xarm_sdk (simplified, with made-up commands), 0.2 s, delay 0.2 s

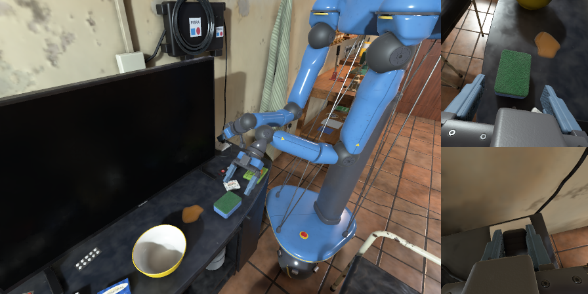R 542 -115 793, 48 -55 -68, -76 -65 0, 35. L 516 274 813, 52 53 -67, 71 -70 0, 88. Camera 612 846 1370, -5 -83 -55, -100 6 0
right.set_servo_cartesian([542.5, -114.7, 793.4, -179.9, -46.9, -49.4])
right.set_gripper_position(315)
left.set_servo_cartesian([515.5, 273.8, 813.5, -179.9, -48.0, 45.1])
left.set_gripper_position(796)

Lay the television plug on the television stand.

right.set_servo_cartesian([542.1, -115.1, 809.3, -179.9, -46.9, -49.4])
right.set_gripper_position(229)
left.set_servo_cartesian([515.4, 273.8, 813.6, -179.9, -48.0, 45.1])
